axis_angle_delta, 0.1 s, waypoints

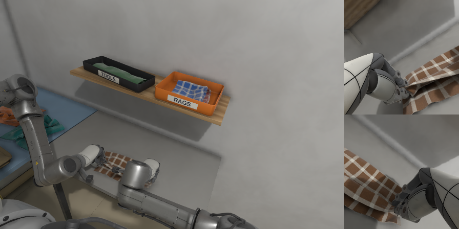R 542 -135 38, 11 0 -99, 99 1 11, 0, tips 17 41 134, 28 51 135, 6 51 136, -11 52 132. L 524 88 38, 40 1 -92, -91 -10 -40, 0, tips 17 -43 135, 27 -52 135, 7 -53 136, -12 -51 132. Base. Camera 62 -352 752, 78 25 -57, 38 -91 13

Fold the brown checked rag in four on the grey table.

right position: 0.0 0.0 -0.2; rotation: 0.36 0.90 0.24 0.6; gripper: 0.0; thumb: 0.2 2.0 -0.7; index: -0.6 -1.1 -0.5; middle: 0.0 -0.6 -0.3
left position: -0.1 0.0 -0.2; rotation: -0.05 0.90 0.44 0.1; thumb: 0.3 -2.5 -1.0; index: -0.6 1.2 -0.6; middle: -0.2 1.0 -0.5
base: 0.0 0.0 0.0
